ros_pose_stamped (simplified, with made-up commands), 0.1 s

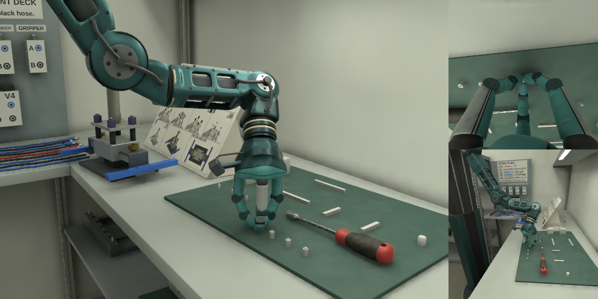R 480 -34 24, -1 0 -100, 27 96 0, 2, tips 0 -9 152, 9 5 153, -6 4 151. Base. Camera 197 -730 361, 29 92 -26, 95 -30 0
pose: {position: {x: 0.4804, y: -0.0343, z: 0.0238}, orientation: {x: -0.138, y: -0.990, z: 0.002, w: 0.003}}
gripper: {position: 0.0016}
thumb: {thumb_x: 0.0000, thumb_y: -0.0094, thumb_z: 0.1520}
index: {index_x: 0.0092, index_y: 0.0053, index_z: 0.1526}
middle: {middle_x: -0.0062, middle_y: 0.0036, middle_z: 0.1513}
base: {forward: 0.0000, left: 0.0000, turn_left: 0.000}

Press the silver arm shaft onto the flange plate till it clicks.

pose: {position: {x: 0.4927, y: -0.0307, z: 0.0248}, orientation: {x: -0.138, y: -0.990, z: 0.001, w: -0.001}}
gripper: {position: 0.0420}
thumb: {thumb_x: 0.0010, thumb_y: 0.0216, thumb_z: 0.1290}
index: {index_x: -0.0298, index_y: -0.0187, index_z: 0.1146}
middle: {middle_x: 0.0283, middle_y: -0.0161, middle_z: 0.1168}
